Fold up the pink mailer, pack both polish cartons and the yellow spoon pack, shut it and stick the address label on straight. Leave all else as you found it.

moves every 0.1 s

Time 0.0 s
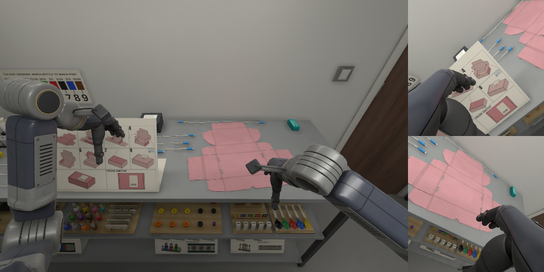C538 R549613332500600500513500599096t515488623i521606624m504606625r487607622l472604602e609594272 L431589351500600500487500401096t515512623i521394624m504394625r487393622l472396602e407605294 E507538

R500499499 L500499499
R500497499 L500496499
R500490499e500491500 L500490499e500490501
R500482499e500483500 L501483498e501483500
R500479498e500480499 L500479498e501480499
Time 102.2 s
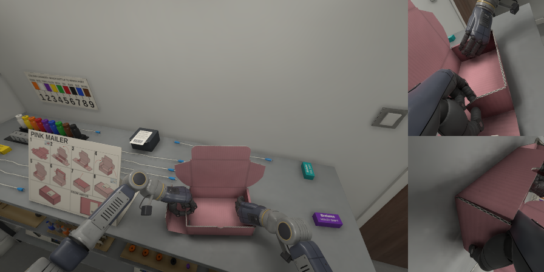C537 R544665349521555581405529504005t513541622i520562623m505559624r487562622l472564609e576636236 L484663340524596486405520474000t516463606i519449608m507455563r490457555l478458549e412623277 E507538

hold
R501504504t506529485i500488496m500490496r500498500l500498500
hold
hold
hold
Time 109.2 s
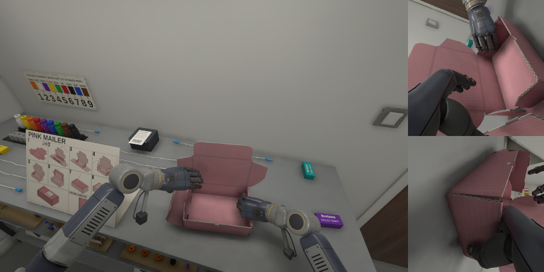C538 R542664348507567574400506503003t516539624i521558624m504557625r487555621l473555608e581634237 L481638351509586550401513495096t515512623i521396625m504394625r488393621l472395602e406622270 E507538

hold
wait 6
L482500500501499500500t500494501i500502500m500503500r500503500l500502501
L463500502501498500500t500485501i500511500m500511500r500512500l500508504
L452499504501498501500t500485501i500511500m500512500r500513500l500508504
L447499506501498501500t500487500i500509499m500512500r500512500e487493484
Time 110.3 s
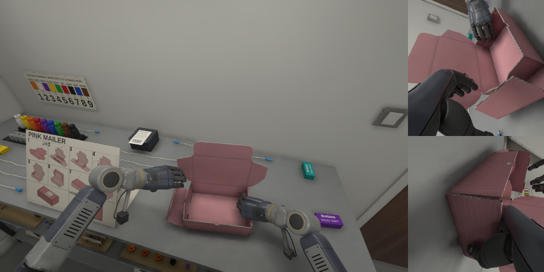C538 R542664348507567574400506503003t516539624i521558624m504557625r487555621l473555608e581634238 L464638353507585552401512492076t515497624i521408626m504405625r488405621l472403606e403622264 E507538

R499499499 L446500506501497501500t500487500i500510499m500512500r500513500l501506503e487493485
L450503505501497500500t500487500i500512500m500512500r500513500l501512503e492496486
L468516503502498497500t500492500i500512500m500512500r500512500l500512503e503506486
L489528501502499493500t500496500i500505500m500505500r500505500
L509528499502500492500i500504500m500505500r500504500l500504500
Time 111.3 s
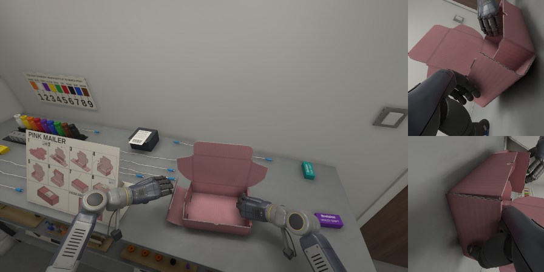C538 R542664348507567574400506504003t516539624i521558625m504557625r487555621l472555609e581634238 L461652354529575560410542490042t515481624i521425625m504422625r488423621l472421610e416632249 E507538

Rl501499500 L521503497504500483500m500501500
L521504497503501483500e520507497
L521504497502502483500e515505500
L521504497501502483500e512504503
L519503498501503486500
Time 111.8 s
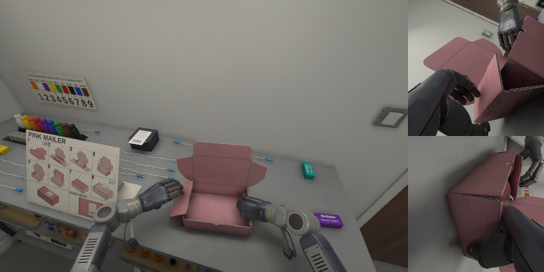C538 R542664348507567574400506504003t515539624i521558625m504557625r487555621l473555609e581634238 L473654353552559561428570494044t515483624i521424625m504423625r488423621l472421610e427636247 E507538

Rl499499500 L518502500501504490500
L520500502501505495500i500499500
L522498504500506500500
Rl500501500 L522498505500507504500
L520498504501507507500
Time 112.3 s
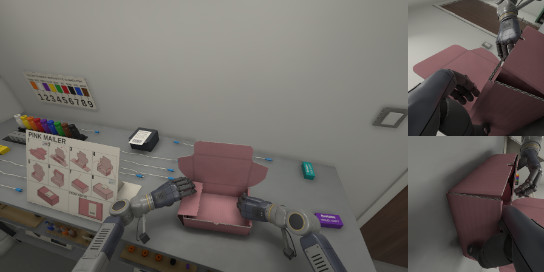C538 R542664348507567574400506504003t516539624i521558625m504557625r487555621l472554609e581634238 L483654355560557556431572502046t515484624i521423625m504423625r488423621l472421610e424635255 E507538

L514499502502504510500
R499499498t501533482m500492496r501495498l501499500 L508501501503501512500e489494507
L505502500503501514500e487493507
L505503501504501517500t500498500
L506503500505500517500
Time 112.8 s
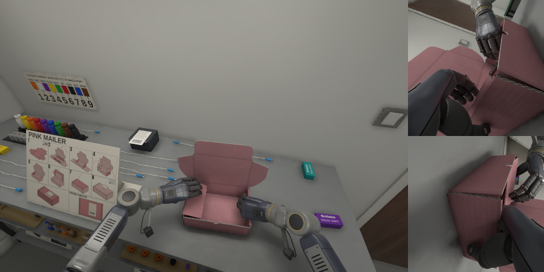C538 R542664348507567574400506504003t516539624i521558625m504557625r488555621l473554609e581634237 L488656357545569557413549509047t515485624i521423625m504423625r488423621l472421610e418632260 E507538

L505503499505499517500r499502500l500502500
L504504498505499517500t500494500i500502500m500501500r499505500l500505500
L503504498505499516500t501490499i500505500m500502500e488492508
L503503498505499513500r500503500
L503502498504499510500t501493499m500502500r500503500l500502500
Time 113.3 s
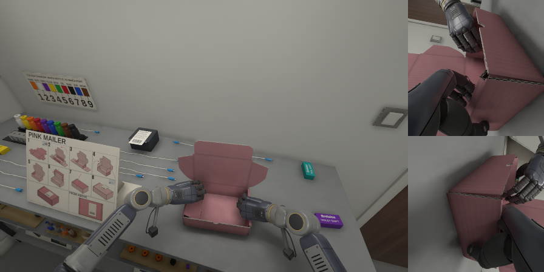C538 R542664348507567574400506504003t516539624i521558625m504557625r488555621l473554609e581634237 L489658357523573565403521510040t515481624i521426625m504425625r487428621l472426610e413628263 E507538

L503501498502500506500t501496500i500501500
Lt501498500i500499500
Ll501501500
Lt501499500m500499500
Li500499500
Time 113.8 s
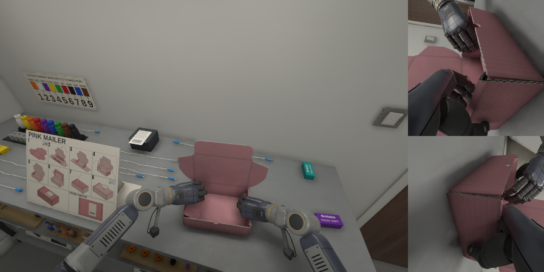C538 R542664348507567574400506504003t516539624i521558625m504557625r488555621l473554609e581634237 L489658357520573566402517510041t515482624i521426625m504426625r487430621l473427610e412628264 E507538

hold
hold
Lt501498500
hold
L500502503501501502500t501488498i500505499m500503499
L500503508502504505500t502474494i500512498m500506499
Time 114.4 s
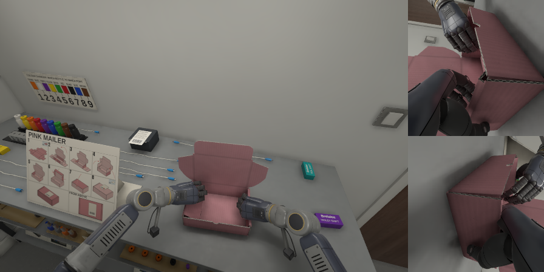C537 R542664348507567574400506504003t516539624i521558625m504557625r488555621l473554609e581634238 L489659357520573566402517511041t515482624i521425625m504426625r487430621l473427610e412627265 E507538

L499504507503504506500t504463488i500518496m500509498
L499505503503501506500i500516496m500507498
Rm501494497r500497499 L500505499503500506500t504470488i499515496m500509498r500504500l500504500
L501504497503501506500t504475490i499512497m500508499r500506500l500507500
L501504496503501505500r500506500l500507500
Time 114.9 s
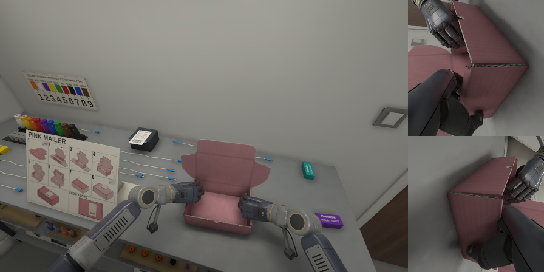C538 R543664348508567573400506505003t516538624i521557624m505556625r487554621l473554609e581634237 L487661360512571569401504514006t514461620i520441622m504439622r487433621l473431610e411626268 E507538

L501505497503501503500t505478491i500513496m500506499r500506500l500506500
L501505497t506477490i500514495m500506498r500505500l500505500
L500506498m501506498r500504500
L499506498500500500500t506476490i500515495m501507498r500503500l500503500
L499507498501500501500t507476489r501505498
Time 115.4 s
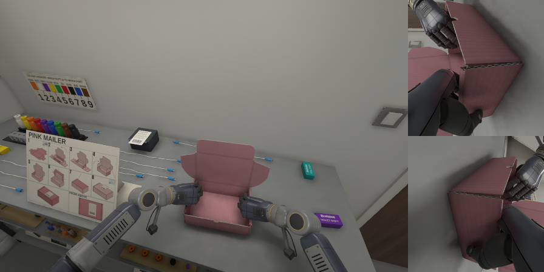C537 R543664348508568573400506505003t516538624i521557624m505556625r487554621l473554609e581634238 L486661360511568572401501514004t513460621i521442623m504440623r487439622l473439610e410626267 E507538

L499508498502500502500t507476489i499516494m500509497r501506498l500502500
L499509499502500503500
Rt500535482m500495498r501496499 L498510499501501505500
L498511499502501505500
L498512499502500504500t507473487i501514495m501506498
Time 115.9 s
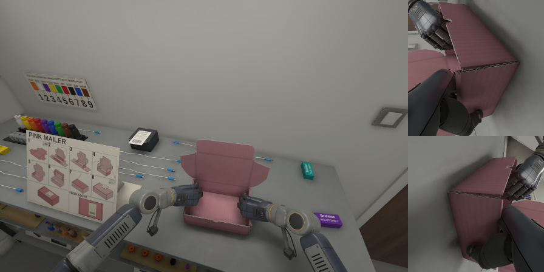C537 R543664349508568573400506505003t516538624i521557624m505556625r488553621l473554609e581634239 L486662361509565575401496515003t512460621i519442624m504442623r487441621l472441610e411627266 E507538

L498513499501500504500e501501500
L498514500501500504500e500500501
L498514500501500503500
hold
L498513500499500502500
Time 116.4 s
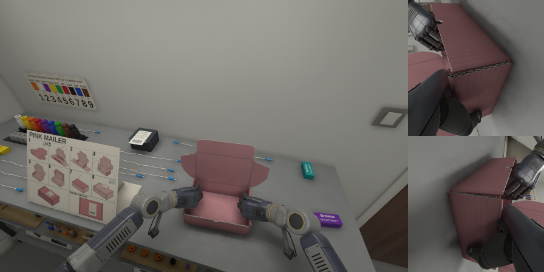C537 R543664349508567573400506505003t516538624i521557624m505556625r488553622l473554609e581634239 L486663361506561579401492514004t511460621i521442624m505442624r488442621l472441610e411627266 E507538

hold
hold
L500515500500502504500t508474488i499514494
L501518499502504505500t508476489i499513495
L501518499505504507500t508476489i500512495m500505498
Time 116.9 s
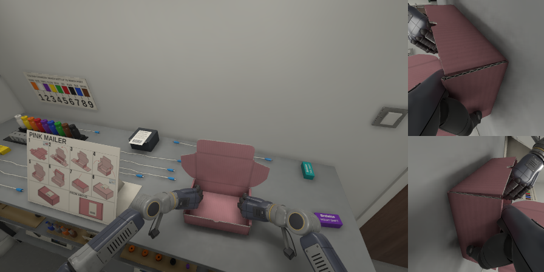C537 R543664349508567573400506505003t516538624i521557624m505556625r488553622l473554609e581634239 L486664361506559581402488516004t510462622i520443624m505443623r488444620l472441610e411627266 E507538

L501519499506503509500t508476490m500503499
L501521499506503509500t508477490i500511496
L500522499506503508500i500510496
L500520499505503505500
L500520499504502503500
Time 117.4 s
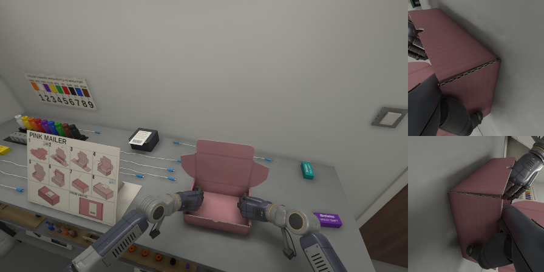C537 R543664349508567573400506505003t516538624i521557624m505556625r488553622l473554609e581634239 L486664361501554584405476517005t511463622i520442624m505443623r488445620l472441610e413629266 E507538

hold
Lt507477490
hold
L500521499506502502500
L500523499507502503500
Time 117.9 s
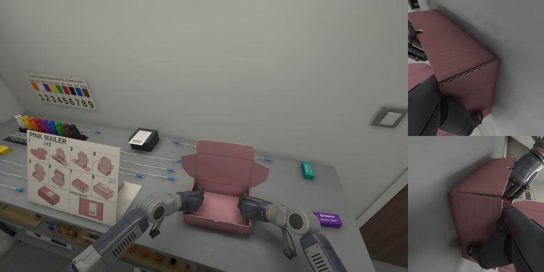C537 R543664349508567573400506505003t516538624i521557624m505556625r488553622l473554609e581634239 L487664361501553585405474518006t511463622i520442624m505444623r488445620l472441610e413629266 E507538

hold
L500522499505501501500
L500517499502500498500
L499511499499499495500
L499505500496499492500
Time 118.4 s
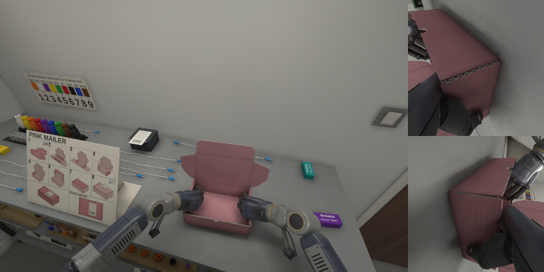C537 R543664349508568573400506505003t516538624i521557624m505556625r488553622l473554609e581634239 L487665360502557582404478518005t510464622i520442623m505444623r488445620l472441610e412628266 E507538

L499500501493499490500
L499499500495500493500
L500500499t507476490i499512496m500505498l500502500
L501501498501500499500
hold
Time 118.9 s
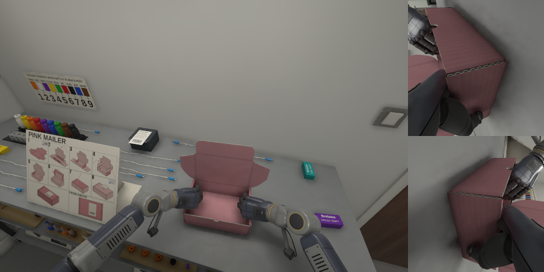C538 R543664348508567573400506505003t516538624i521557624m505556625r488553622l473554609e581634238 L486664360507562578402488518005t511463622i520443624m505443623r488444620l472442610e410626267 E507538

R497499498501500501500t499527488i500486494m500497499 Lt505482494i500509497m500504499
R497499499502509500500t499510497i500495498m500499499r500499500 L502499499498500497500t502494498i500503499m500501500
R497499499503517499500t500499500i500501500m500501500r500501500l500501500 L501497499495500495500t500501500i500499500m500499500r500499500l500498500
R498497499501513501500t500498500i499502500m500502500r500502500l500503500 L500496499494500495500t500502500i500497500m500498500r500498500l500497500
R499495499498505503500t500498499i499504500m500503500r500503499l500504500 L500496499495500496500t500502500i500496500m500496500r500496500l500495500
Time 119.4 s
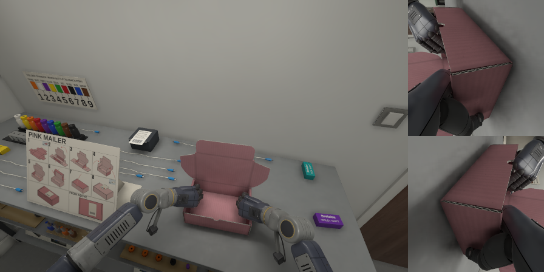C538 R543663348520567572403506522008t516534625i521558624m505557625r488556622l473555609e572637233 L487663360510566574402495518009t511466623i520442624m505442624r488443620l472441610e410625268 E507538

R501497499498501503500t500498499i500505500m500504500r500504499l500505500 L501497500t500503499i500495500m500495500r500495500l500495500
Rt500488499i500513501m500512500r500515499l498514500 Lt502512501i500489501m500489501r500489501l500490500
R502499499t500484499i500513501m500513500r500512500l500512501 L501499499t504514501m500489501r500488501l500490500
Rt500489500i500508500m499510500r500511500l500510500 Lt503510502i501493501r500490501l500491500
Rt500497500i500502500r500505500l501507500 Lt502503501l500494500
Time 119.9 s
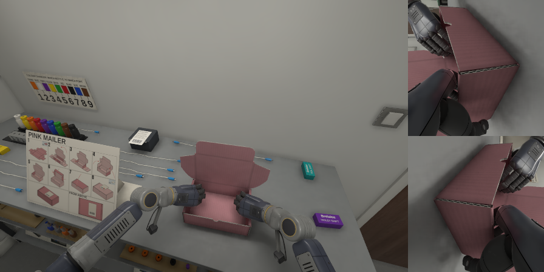C538 R543662348519568571403503522037t515520624i521572625m504572625r488571621l473571610e573637234 L487663360511568573402497518036t514480624i521429625m504429625r488429621l472427610e410625269 E507538

Rt500501501 Li500498500
R500498499t500497500i500504500m500504500r500505500l500507500 L500497499499500500500t501502500i500496500m500496500r500496500l500496500
R499485499497500500500t500488500i500513500m500512500r500513500l500513500 L499485499497500501500t500511500i500488500m500488500r500488500l500488500
R500471497494500500500t500488500i500513500m500513500r500513500l500510500 L497471498494500502500t500515500i500485500m500485500r500485500l501487500
R503464491488500502500 L492464493488500502500
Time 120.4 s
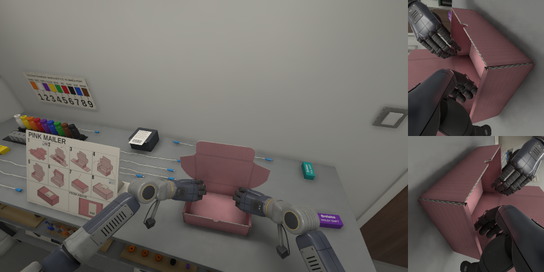C538 R543656347519571567403505522056t515512624i521583625m504582625r488583621l473585610e577635238 L486656359510572569402496519055t515488625i521418626m504418625r488417622l472414610e408622272 E507538

R508463484483501506500l500503500 L487462488483500502500l501497499
R516468480481505509500 L477467483481499502500l500498499
R525477479481510511500 L467474478480498501500
R532487485485516510500 L458483477486496500500e479487487
R538495492490522509500 L453491478493495499500e480495471
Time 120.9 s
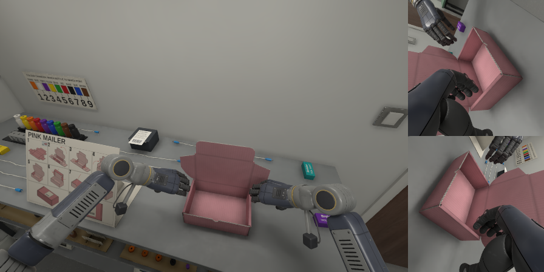C538 R555642337513592537408497540062t515508624i521585625m504586625r488586621l473588610e588629245 L469641348506590543401500515067t515494624i521413625m504413625r488412621l473410609e397612275 E507538

R540500496493524508500 L451496479497494500500
R540502498495525507500 L450497480499494500500l500501501
R541503499495525507500 L450498480500494500500
R541502500495525507500e501500494 L451499480500494500500l500500501e493500461
R541502500495525506500e503499496 L452499480499494500500
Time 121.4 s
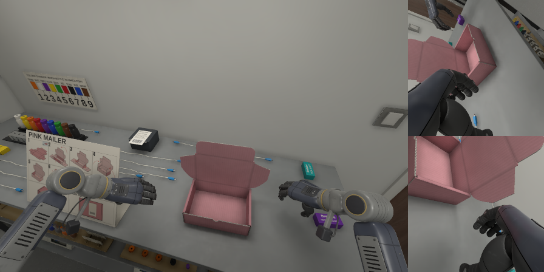C538 R578643336513597521439491578062t515508624i521585625m504586625r488586621l473588610e586631240 L441640337502590543400501504067t515494624i521413625m504413625r488412621l473411609e392613253 E507538

R541502499495525506500e503499498 L453498481499494501500
R541502499495525506500 L460498484500495501500
R541502499495525506500 L470499487500496500500
R541502499496525506500 L484500493
R541504499496525506500 L495500498
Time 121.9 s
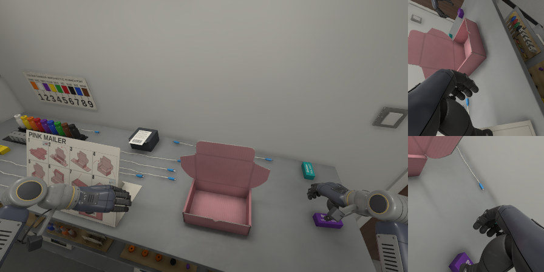C537 R600645336507600507484495599062t515508624i521585625m504586625r488586621l473588610e589630240 L425639331499591542400501497067t515494624i521413625m504413625r488412621l473412609e391613240 E507538

R540508500495524506500
R536514500496522506500
R523522499498514504500
R509526498499505501500e495503495
R501517498
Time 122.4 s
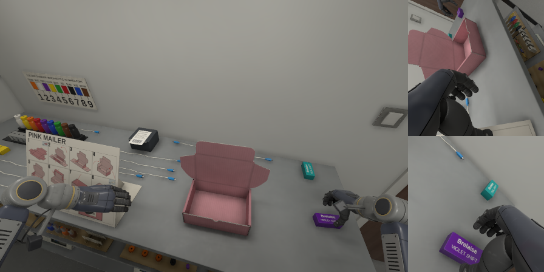C538 R613655335500600500511500599062t515508624i521585625m504586625r488586621l473588610e589630241 L425639331499591542400500497067t515494624i521413625m504413625r488412621l473412609e391613240 E507538

R499505499
hold
L500499499
hold
hold
R501512499t500506500i500495500m500495500r500495500l500498500
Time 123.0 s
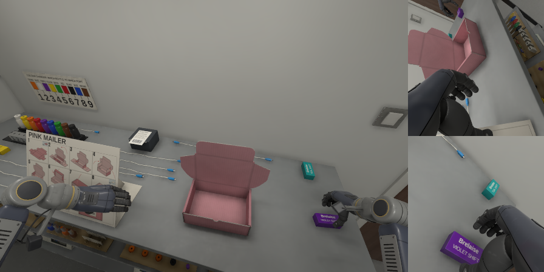C537 R613656335500600500511500599062t515508624i521585625m504586625r488586621l473588610e588630240 L425639331499591542400500497067t515494624i521413625m504413625r488412621l473412609e391612240 E507538

R501524498
R501526498t500506500i500495500m500495500r500495500l500498499
R500521499t500504500i500495500m500495500r500495500l500497499
R500512499t499504500i500495500m500495500r500495500l500497500
Rt499504500i500495500m500495500r500495500l500495500
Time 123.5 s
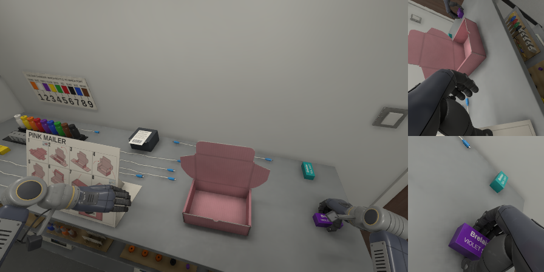C538 R613667335500600500510500599047t515516624i521577625m504578625r488578621l473583609e585632239 L425639331499591542400500497067t515494624i521413625m504413625r488412621l473412609e391612240 E507538

Rt500504500i500495500m500495500r500495500l500495500
Rt500503500i500495500m500495500r500495500
Rt500504500i500495500m500495500r500495500l499495500
Rt500504500i500495500m500495500r500496500l499495500
Rt500504500i500495500m500495500r500496500l500495500
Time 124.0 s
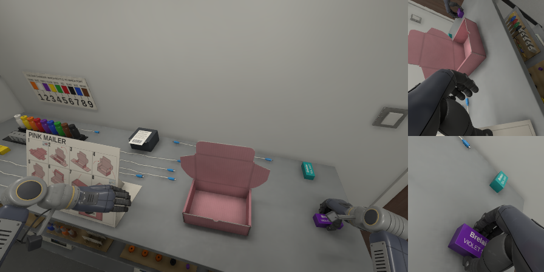C537 R613667335500600500510500599035t515520624i521570625m504570626r488571621l472575609e585632239 L425639331499591542400500497067t515494624i521413625m504413625r488412621l473412609e391612240 E507538

Rt501508499i500496499m500498499r500495500l500492500
Rt502526493i500488497m500495498
Rt504541484i500481493m500491496r500495499
Rt504544481i499477492m501489496r500494498
Rt504544480i499475491m501486495l501497500
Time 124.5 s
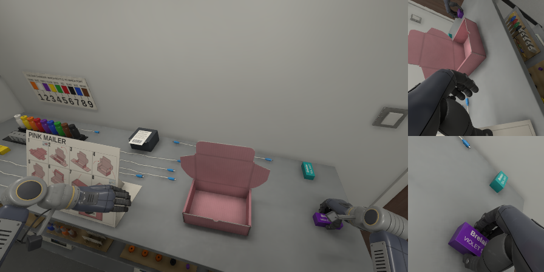C537 R613667335500600500510500599031t517524624i520570625m504569625r487568621l472568609e585632239 L425639331499591542400500497067t515494624i521413625m504413625r488412621l473412609e391612240 E507538

Rt503543481i499474491
R500497499t502542481
R500487499l500498500
R499474499
R494462499500501500500
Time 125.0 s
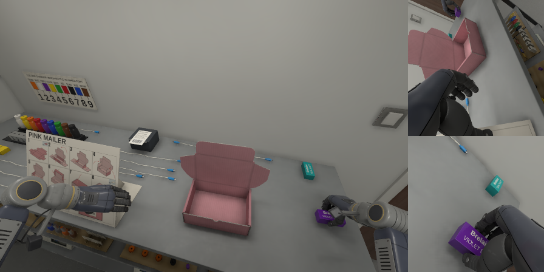C538 R613662335500600500511500599030t517524624i519570625m504569625r487567621l472566609e586631239 L425639331499591542400500497067t515494624i521413625m504413625r488412621l473412609e391612240 E507538

R487456498
R471464496e503498503
R455476495500501500500t500543481r501495499e493504500
R448483494e487507501
R447485494500501500500e487506503
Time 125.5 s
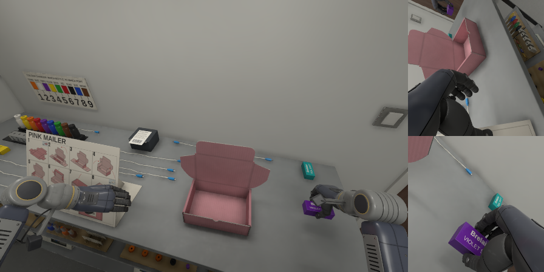C537 R592644333501600500513499599030t517524624i519570625m504569625r487567621l472566609e584632241 L425639331499591542400500497067t515494624i521413625m504413625r488412621l473412609e391612240 E507538

R447486494e489504505
R448487494500501501500e492502508
R448486494500501501500
R448486494499501500500t499543481i501474491l501498499
R447488496499501500500
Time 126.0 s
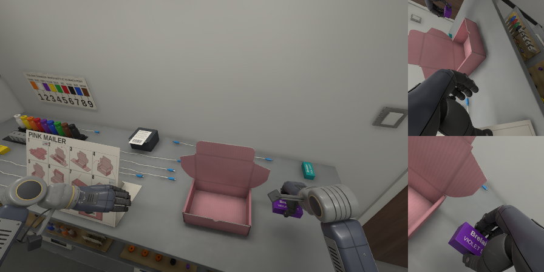C537 R562636331501600500515500599030t517524624i520570625m504569625r487567621l472566609e580633246 L425639331499591542400500497067t515494624i521413625m504413625r488412621l473412609e391612240 E507538

R447489498500501500500
R447493502500501500500
R448499508500501501500e495489534
R449504514500501501500e492488535
R451508517500502500500e486488535
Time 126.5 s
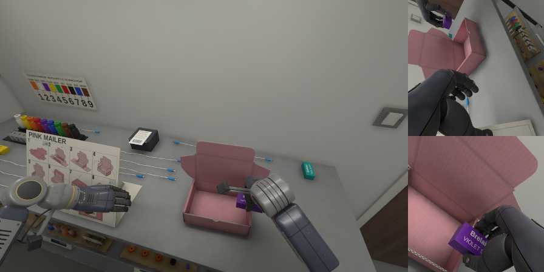C537 R536635334500600500517500599030t517524624i520570625m504569625r487568621l473566609e577629263 L425639331499591542400500497067t515494624i521413625m504413625r488412621l473412609e391612240 E507538

R451511519t498543481m500487496r501494498l500499500e482488533
R452511520501501501500e479488531
R452511521501501501500e475487530
R453512520e473486527
R461519517500501501500
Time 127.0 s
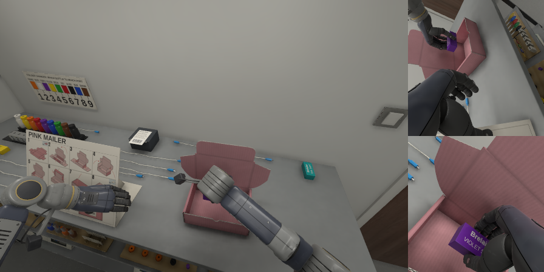C538 R506643347501600500520500598031t515523624i520569625m503569625r488568621l472567609e564621280 L425639331499591542400500497067t515494624i521413625m504413625r488412621l473412609e391612240 E507538

R471526513
R485533506
R497536501
R502534499
R502528499
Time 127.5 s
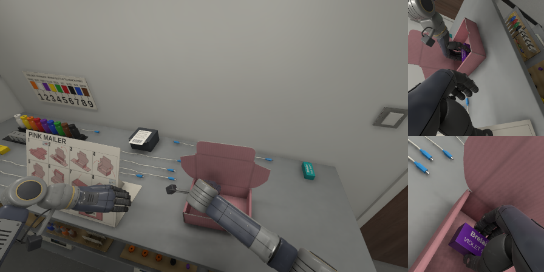C538 R500661350500600500520500598031t515523624i520569625m503569625r488568621l472567609e559623279 L425639331499591542400500497067t515494624i521413625m504413625r488412621l473412609e391612240 E507538

R501522499
R501515499
R501508499e502500500
hold
hold
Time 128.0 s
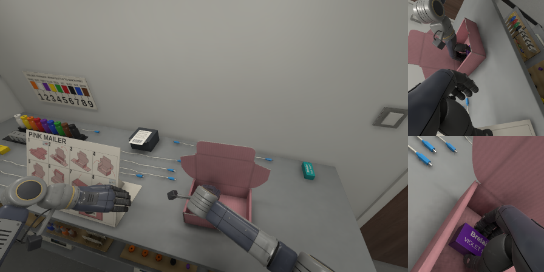C537 R500666350500600500520500598031t515523624i520569625m503569625r488568621l472567609e559624278 L425639331499591542400501497067t515494624i521413625m504413625r488412621l473412609e392612240 E507538

hold
Rt498523493i500487497m501493498r500497499l500499500
Rt500501500i500499500m500499500r500499500l500501500
Rt500499500i500502500m500501500r500502500l500502500
Rt500498500i500503500m500503500r500503500l500503500
Rt500498500i500504500m500504500r500504500l500504500
Rt500493499i500508500m500508500r500508500l500510500
